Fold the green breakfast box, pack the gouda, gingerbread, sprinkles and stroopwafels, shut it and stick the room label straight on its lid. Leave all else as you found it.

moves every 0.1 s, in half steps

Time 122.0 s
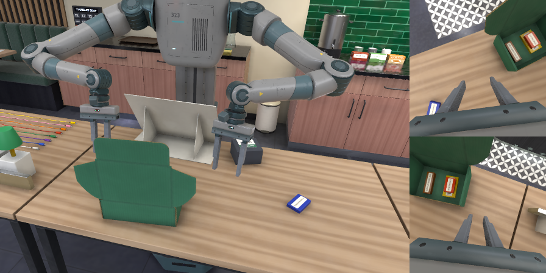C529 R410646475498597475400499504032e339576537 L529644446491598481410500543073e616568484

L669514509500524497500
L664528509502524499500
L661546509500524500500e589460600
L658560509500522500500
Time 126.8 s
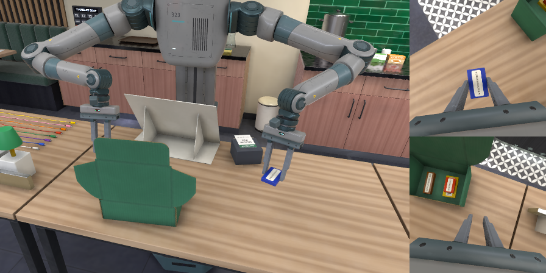C529 R410646475498597475400499504032e339576536 L563647448489598482417501555053e639557508

L337462492501472502500
L336476491500472503500
L333490491498472501500e378552389
L332494492498472501500e365550392
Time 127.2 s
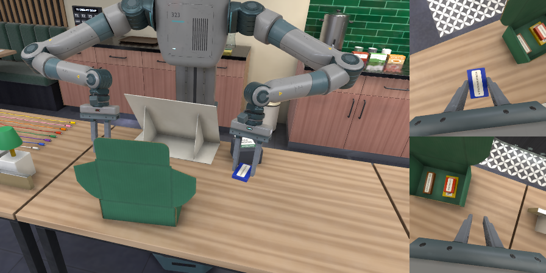C529 R410646475498597475400499504032e339576536 L536644446492598481409500542053e624565491

L332498492500472500500
L333498491500472500500
L333500491498472501500
L332504492498472501500e329542431
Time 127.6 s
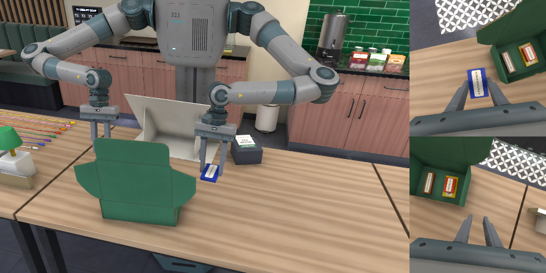C529 R410646475498597475400499504032e339576536 L509644444495598480404501526053e599573475

L329508492498472501500e324538443
L329510492498472501500e320532454
L340516493498474501500e329530471
L361526496498478501500e349530485
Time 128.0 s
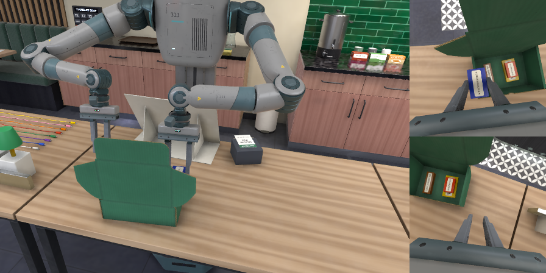C529 R410646475498597475400499504032e339576536 L481647442499598479401501511053e570579466

L398548495498484501500
L443578499
L479606500
L498626501
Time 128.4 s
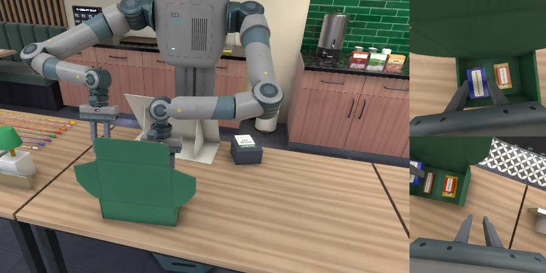C529 R410646475498597475400499504032e339576536 L471659441500598479400501505053e555585468

L504622502e486554530
L505596503
L504558502498500501500
hold
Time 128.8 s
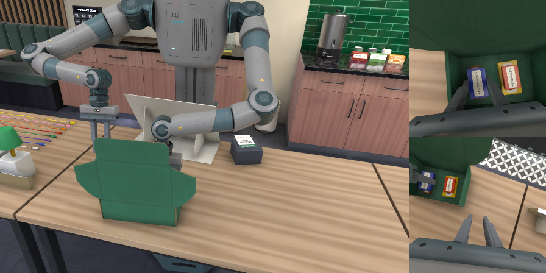C529 R410646475498597475400499504032e339576536 L471675442499598479400500505053e554593472

L504508502
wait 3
L501498502
hold
hold
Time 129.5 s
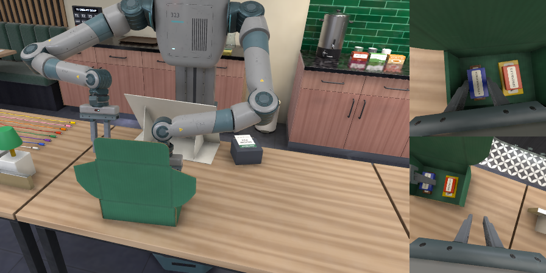C529 R410646475498597475400499504032e339576536 L471675441499598479400500505053e554594472

L503496500
hold
hold
L504498502500500500517
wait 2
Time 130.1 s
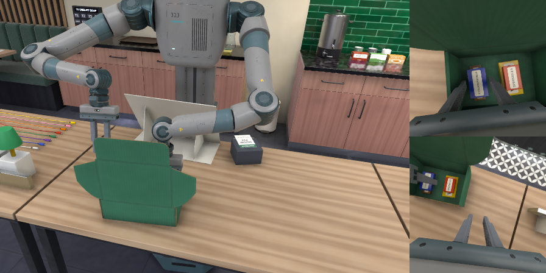C529 R410646475498597475400499504032e339576536 L471675441499598479400500505070e554593472

hold
L501498502
hold
L501472502
L501424502
L501376502e509444468
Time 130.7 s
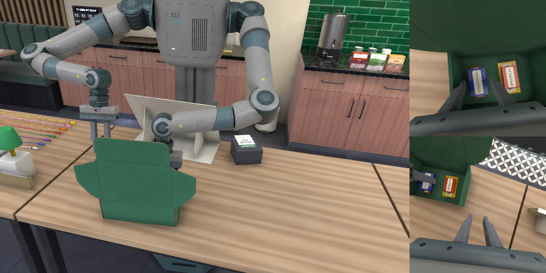C529 R410646475498597475400499504032e339576536 L471669441499598479400500505070e554592472

L501348502e509428461
L503368503
L503416503
hold
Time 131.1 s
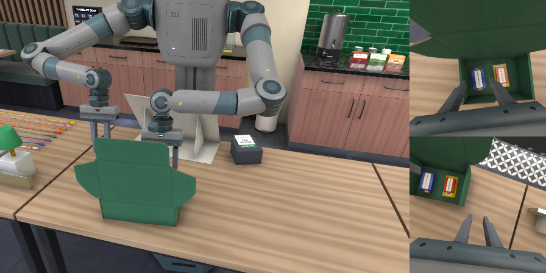C529 R410646475498597475400499504032e339576537 L471650441499598478400500505070e556582466

hold
hold
hold
R503450485504478502504 L521450506504522499466
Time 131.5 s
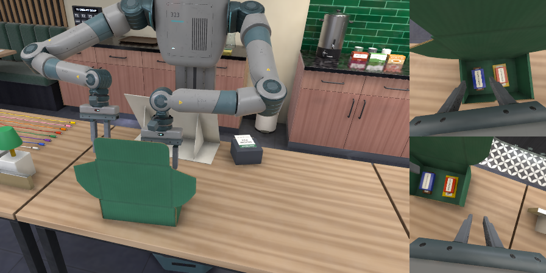C529 R410646475498597475400499504033e339576536 L471649441499598479400500505067e556582466

R504402468510458502500 L539402509507546496500
R503360452513440502500 L556360510510566496500
R505348448514434504500 L563348514512574495500e572394470
R503344439515432505500 L570338514512574495500e574388476
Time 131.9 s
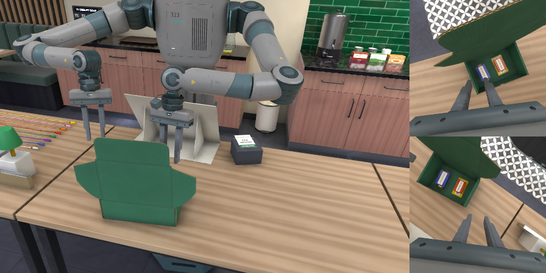C529 R410626467504598482404498472036e338566530 L479629443495599485408501539036e566570462

R502348432515432505500 L574336510513574494500e571384481
R502380416515432505500 L575364496512574492500
R503424405514432507500 L577404476512576492500
R504470388512432508500 L571458444511576491500
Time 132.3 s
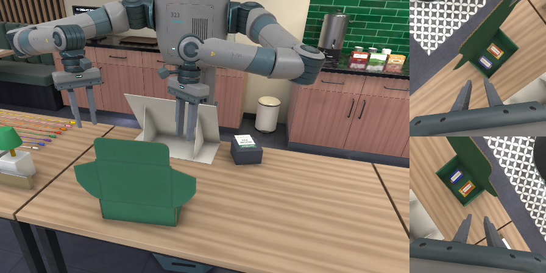C529 R410607454506600492422500438036e342556517 L491608441494600493432501574036e577553460

R503504375512432511500 L561498415509574489500
R505538369510432512500 L536536389506574489500
R505564374508436512500 L511560382505570490500
R508580406504452510500e573522434 L491576404502552493500
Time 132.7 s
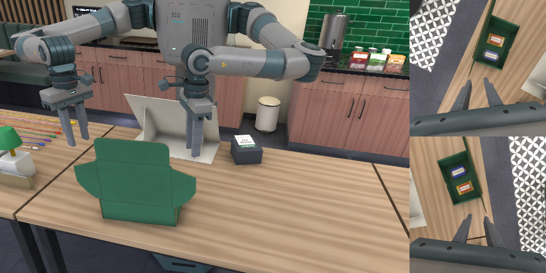C529 R411613432502600501450502414036e355556501 L497614424498600500467499594036e577551460

R513580441e554524456 L482578442500530494500
R512558474 L485556476497514497500
R508532493
hold
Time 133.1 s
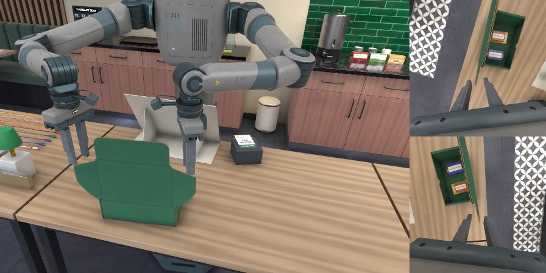C529 R412622427500600501457500410036e362559496 L495622418500600500476500597036e570555459

hold
hold
L500500500
hold
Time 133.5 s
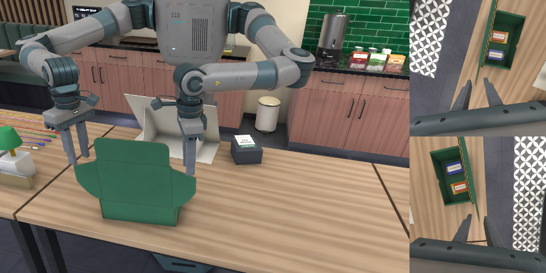C529 R412623427500600500456500410036e362559496 L495623418500600500476500597036e570555459

R503498503
hold
R504496502
hold
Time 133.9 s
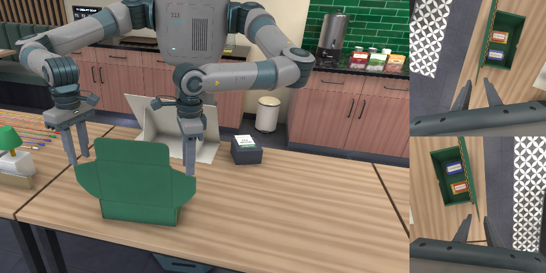C529 R412623427500600500456500410036e362559496 L494622418500600500476500597036e570555459

hold
R503498503
hold
hold
R500534503 L501536502
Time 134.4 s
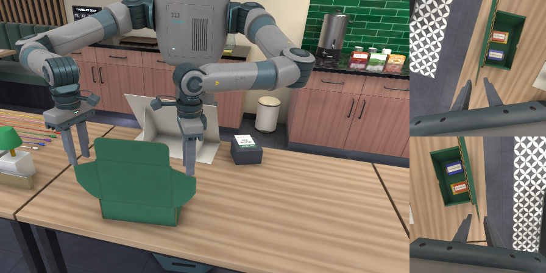C529 R413623427500600500456500410036e362559496 L494622418500600500476500597036e570555459

R500566503 L500566500
R502568509 L501568510
R504540517500500500464 L500540518500500500464
R508510522 L499512527
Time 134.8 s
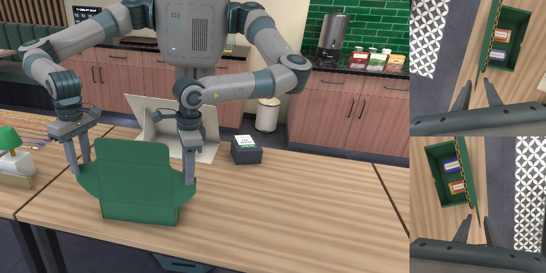C529 R413632427500600500456500410031e362564497 L494632419500600500476500597024e569560460

R509498526498504501500 L499500530498496501500e507500502
R511496528497522500500 L499498530497476500500
R515498532496548501500 L496500532496454501500
R523500536494574500500 L487500540493426501500
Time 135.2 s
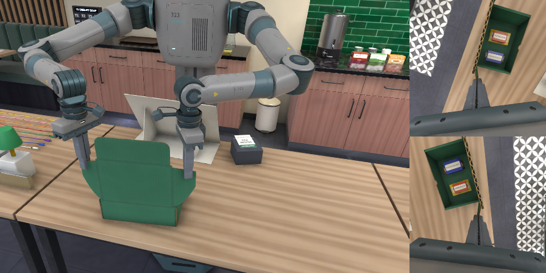C529 R414632432500600499448499415002e360565499 L494632423499600499466501594002e572561460

R531500539492594499500 L481502545493406504500
R540500540490606498500 L472502548493394504500
R545502537490612495500 L467504544492390507500
R549502529492612494500e517534501 L460504540494388508500e470536505
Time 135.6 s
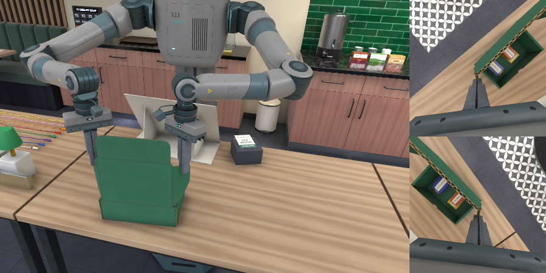C529 R419633438499600494411496455002e359570502 L490633430499600493422504562002e571566462

R550502521491610492500e523534496 L459504532492390509500
R546502513491600492500 L461504526494402511500
R539502511489584494500 L467506520491418511500
R527510519479554494500 L480512525482446510500
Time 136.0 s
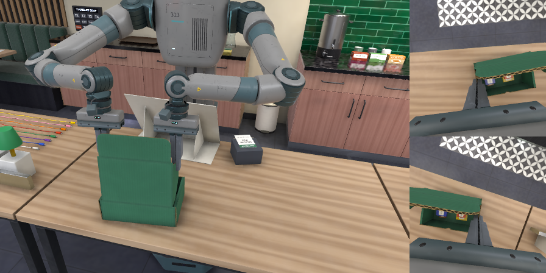C529 R427634440498599489401500512002e363575502 L483634434499599488400500510002e566572463

R516518531466528498500 L492520533467472508500
R510532542452510502500 L503532543451490508500
R506540550443502507500 L506542550443498507500
R506548550438500508500 L509550550437500507500
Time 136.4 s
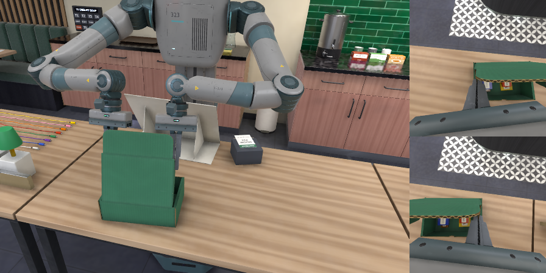C529 R429639446496594465403505523002e358583512 L482638440497593465400496498002e569579467

R504550547438498508500 L509554547439502505500e511568538
R503544537447496509500 L509548537446504505500e506560534
R502534527460496508500 L508538528459504501500e499546527
R503520516476496505500 L506524516476502500500e499528517
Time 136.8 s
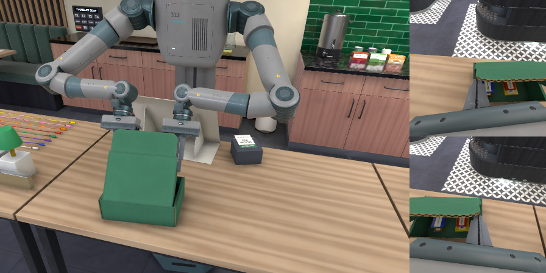C529 R429646452493578438402507519002e355593525 L483646446494578437400493502002e571589472

hold
hold
hold
L503500503500500500500
hold
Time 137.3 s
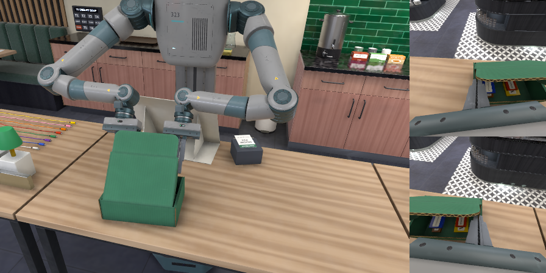C529 R429648453493574434402506518002e355595528 L483647447493574433400493503002e570591473

hold
L501500502
hold
R503494503
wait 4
R503496500500500500540
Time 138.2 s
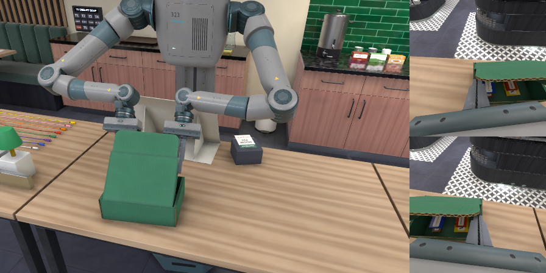C529 R429648453493575434402506518002e355595528 L484647447493574433400493503002e571591473

R503496500500500500540
R501496502500500500540
R501498504500500500540
R503498503500500500540
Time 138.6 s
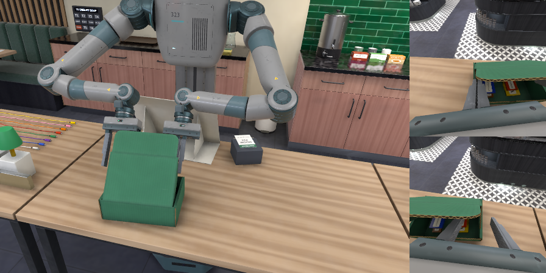C529 R429647453493575434402506518087e355594528 L483647447493574433400494503002e570591473

R503500503500500500516
hold
hold
R496494498499488508500e489480491
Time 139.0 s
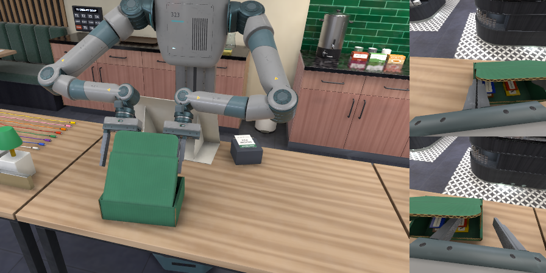C529 R429648453493575434402506518092e355595528 L483647447493574433400494503002e570591473

R491488492501464526500
R488484489501434541500
R492488491500410555500
R498494494498396562500e451416495
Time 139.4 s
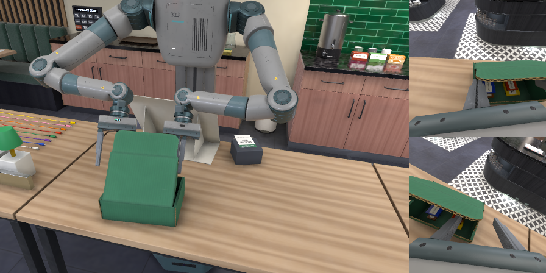C529 R428646451500574432403483481092e350586526 L483647447493574433400494503002e570591473

R502498496492386567500
R503500495486384570500e459416496
R503502492481382569500
R505502490477388565500
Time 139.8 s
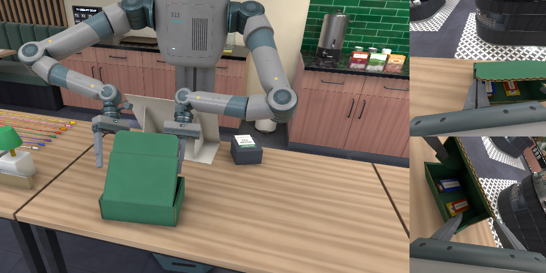C529 R428646450516572432447449433092e343573526 L483647447493574433400494503002e570591473

R503504492474398559500e478432493
R503502495478422545500e486450493
R503500497487452527500
R503500500495480512483 L503500500500500500518
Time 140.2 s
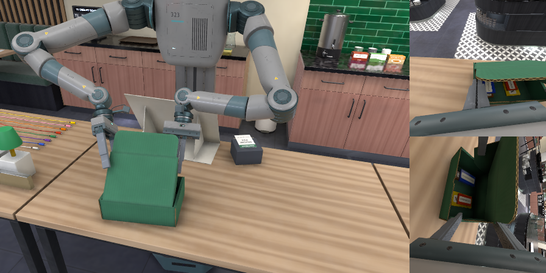C529 R428647448528570434492433426092e340564525 L483647447493574433400494503002e570591473

hold
hold
R503498503500500500497
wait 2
R503500503500500500496 L505484515506502498500
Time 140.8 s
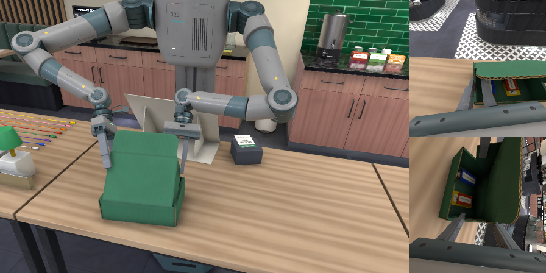C529 R428647448528569434493433426076e340564525 L483648447493574433400494503020e570591473

R503500503500500500509 L507460536518508493500
L521442548528518486500
L536436545533532480500
L560444527533550474500e577402470
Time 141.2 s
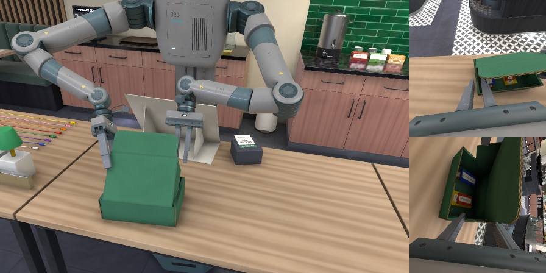C529 R428647448528569433493432427075e340564525 L487639453493583445401500514020e573585471

L582454503533568471500
L582454482526582472500
L565442465517590474500
L533424453509594479500
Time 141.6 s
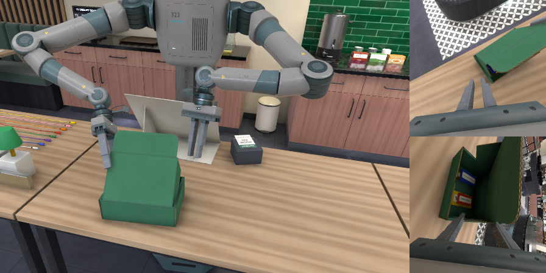C529 R428647448528569433493432427076e340564525 L498631450486591462418511557020e590566468

L506410442500596482500
L477412446495592485537e517396486
L446428459491584489500e483418478
L411452479488574492500
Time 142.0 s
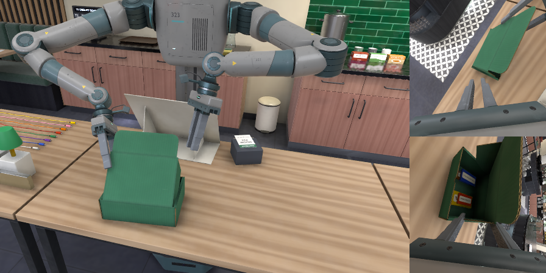C529 R428647448528569433493433427076e340564525 L494618442476592470457518589020e596549466

L378474500485562495500
L357488512483556496500
L348494520482552497500
L347496521480552499500e373500467
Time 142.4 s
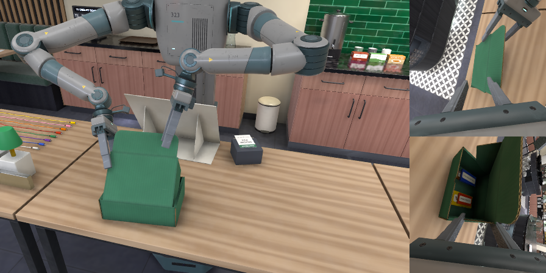C529 R428647448528569434493433427076e340564525 L471616443469590471488527596057e579546460

L345496523482550500500e373494472
L372496520484542500500e396496481
L420496514
hold
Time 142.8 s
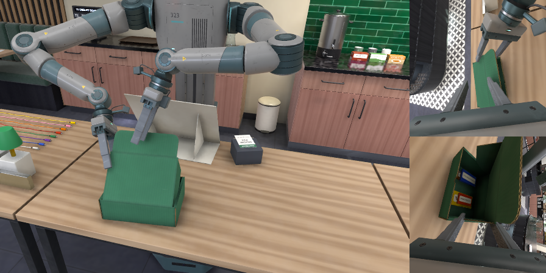C529 R428647448528569434493433426076e340564525 L452616446463588471509534594057e561545456

L494498502
hold
hold
L504512517503500500500
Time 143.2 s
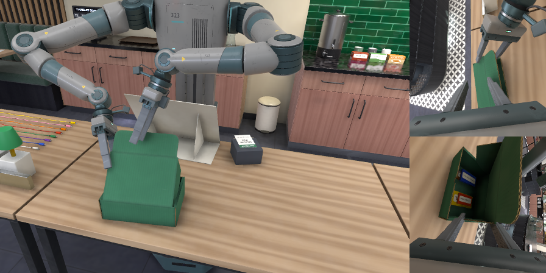C529 R428647448528569434493433427076e339564525 L451616446463588471509534593057e560545456

L506526532507500499500
L507538539513500500500
L506542534517500498500
L506550529520500499500
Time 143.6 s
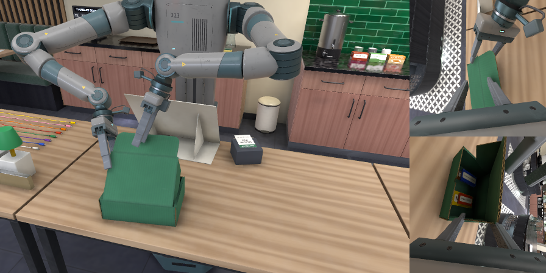C529 R428648449528569434493433426076e340564525 L452621451463590477509528596056e560549456

L506558522523500496500
L505562512526500496500
L504562505529500496500
L503556495526500499500
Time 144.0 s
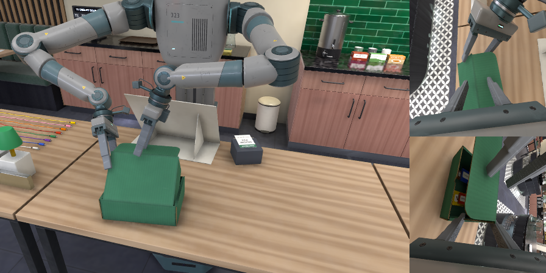C529 R428647448528569433493432427076e340564525 L452630452464593491510514599056e560554457

L502552490520500499500
L503542485497500500500e493518504
L501530483477500501489
L501518483466500503500
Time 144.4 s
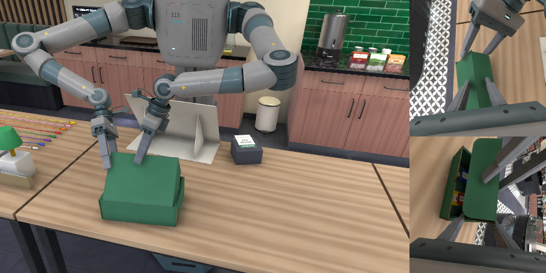C529 R428647448528569433493432427075e340564525 L451636449464593490510515598045e559557458

L501510483466500503485
L502508487476500502500
R503494503500500500490
L505506496494500500500
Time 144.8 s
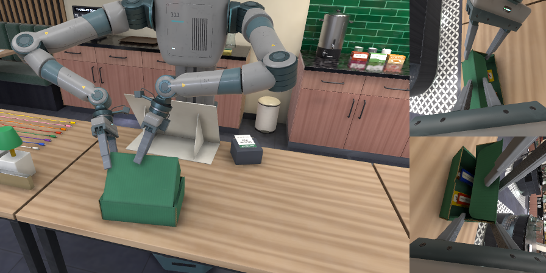C529 R428647448528569433493433427075e340564525 L451636448463590478510527596031e560558458

R503496503500500500515
hold
hold
hold
R494500502
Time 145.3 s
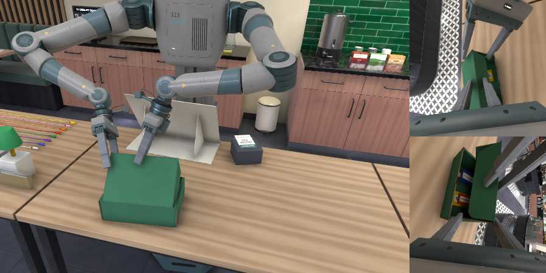C529 R428647448528569433493432427090e340564525 L451637448463590478510528596032e560558458

R453498506
R410494509504500502500
R387488507518504506500
R393480505533508508500e476400505
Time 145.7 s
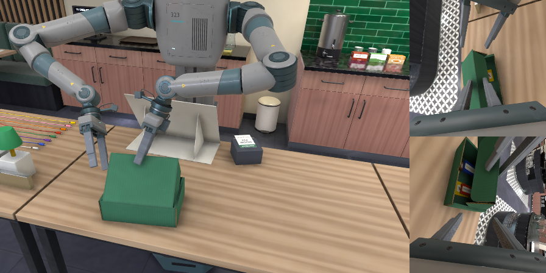C529 R415646450526573437493436423090e335558532 L451637448463590478510528596032e560559458

R416476501542510509500e492396475
R450480501532508507500e501420470
R477488501e504460480
Re504486489
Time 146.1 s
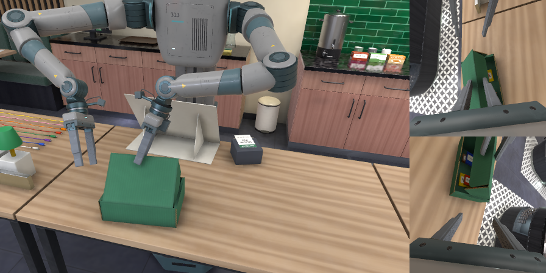C529 R406643449521583449491449414090e333545529 L451637448463590478510528596032e560559458

L503502500
hold
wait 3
R503500500
hold
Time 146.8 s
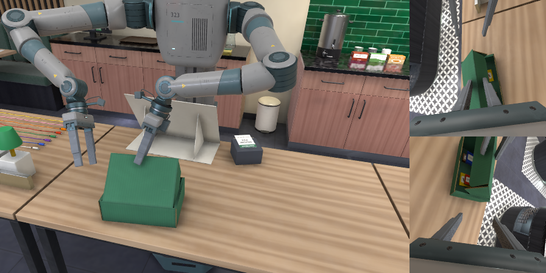C529 R406644449521583449492450414090e334545529 L451637448463590478510528596032e560559458

hold
hold
L502510506490500501500
L503520513480500501500
L506532522470500502500
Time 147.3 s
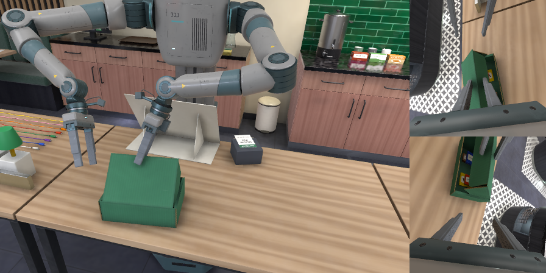C529 R406644449521583449492450414090e334545529 L452638448463589474510532594032e559560458

L505538524463500503500
L505544524460500503500
L505544524459500504500
L506544522460500506500e484572527
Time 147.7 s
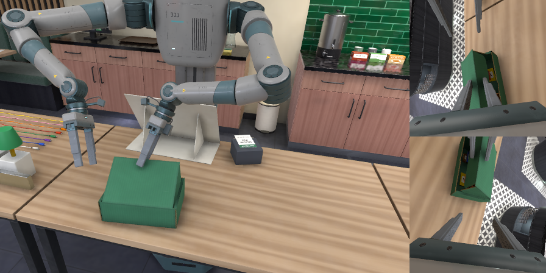C529 R406644449521583449492450414090e334545529 L452644452462581456509551585032e558571461

L504540520463500503500
L503528513473500502500
L502518511489498499534
L501522523513492491500
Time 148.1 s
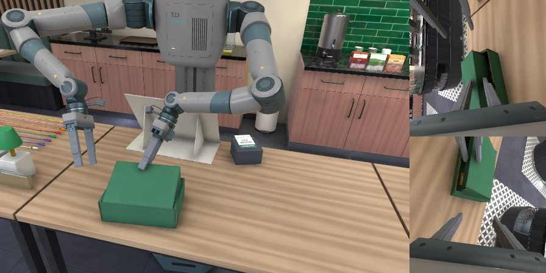C529 R406644449521583449492450414090e334545529 L452650454461572443508565576038e556579465

L500534537534486481537
L501542544550484472500
L501542541559486470500
L502540533559490473500
